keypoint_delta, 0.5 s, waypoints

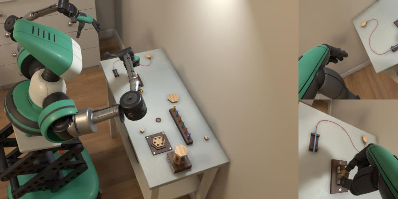R -50 1205 1220, 9 99 -10, 13 8 99, 3, tips 15 35 124, 15 62 125, 7 45 63, -11 43 56, -22 42 51. L -284 1094 1392, -1 100 0, -90 -1 -44, 96, tips 15 12 123, 21 -106 124, 4 -106 125, -13 -107 122, -28 -104 102. Base. Camera 1298, 3 76 65, 100 -4 0

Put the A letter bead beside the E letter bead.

R541502501457499506480500483t501508498i502493497m500500501r500500500l501500500 L500500500 B500500500
